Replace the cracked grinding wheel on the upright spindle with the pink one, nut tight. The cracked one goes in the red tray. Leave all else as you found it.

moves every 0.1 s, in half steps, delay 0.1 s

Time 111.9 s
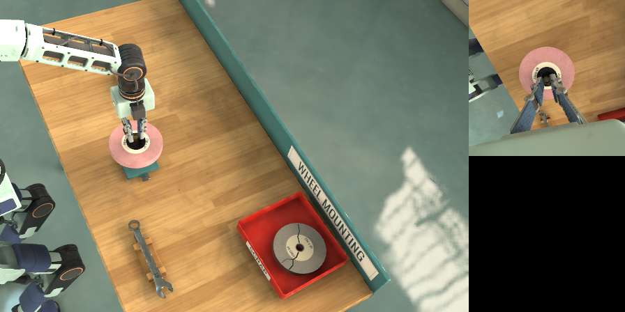C556 R465794454500600500597500523018e387692430

R500500500502616502500
R500500500502616500500
R500500500500616500500
R500500500502616502500
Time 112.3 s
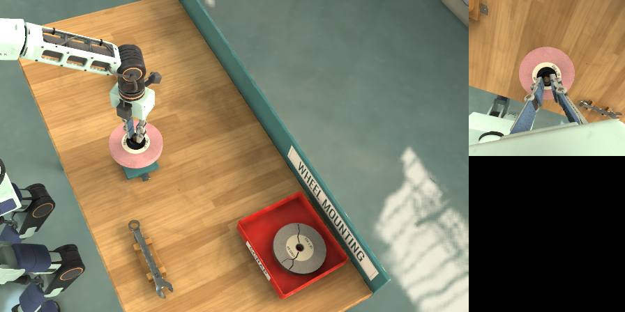C556 R465794454500600500580500440018e386692431

R500500500502616502500
R500500500502616500500
R500500500502616500500
R502500500502616502500
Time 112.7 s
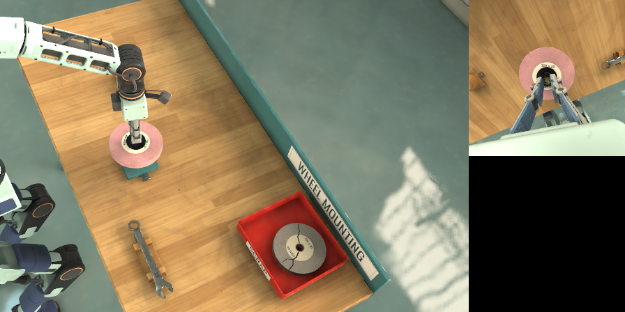C556 R465794454500600500517500401018e386692432

R502500500502616502500
R502500500502616500500
R500500500500616500500
R500500500502616500500
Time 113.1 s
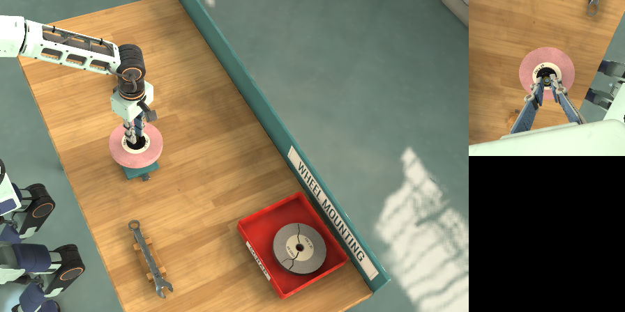C556 R465794454500600500427500432018e386692434

R500500500502614500500
R500500500500616500500
R500500500500616500500
R500500500502618500500
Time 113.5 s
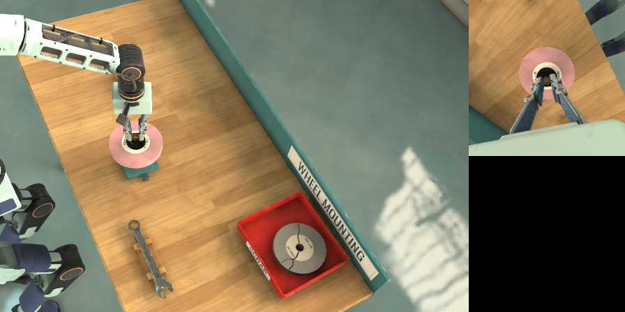C556 R465794454500600500400500500018e385692435

R500500500500472500500
hold
hold
hold
